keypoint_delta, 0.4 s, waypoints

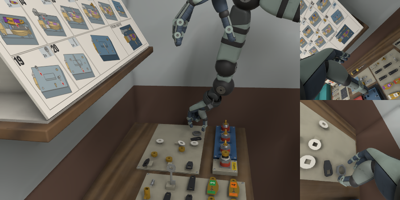R 149 480 990, 0 100 0, -72 0 69, 25, tips 12 13 104, 13 66 105, 6 36 62, -9 34 55. L 99 87 558, 0 100 0, 100 0 -9, 81, tips 13 10 103, 18 -89 104, 3 -89 105, -11 -90 102. Base. Camera 1320, -2 34 94, 100 6 0

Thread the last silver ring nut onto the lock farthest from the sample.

R500523504496501503503501497t500502500i500498500m500500500r500500500 L500500500 B500500500
